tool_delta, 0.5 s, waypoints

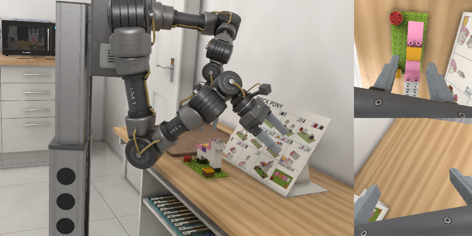R 308 314 1123, 76 63 -17, -36 19 -91, 110. L 148 404 1555, 0 100 0, 95 0 31, 43. Base. Camera 566, 2 24 97, 100 -7 0

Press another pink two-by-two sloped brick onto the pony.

R500500500 L689463526500500546500 B500500500
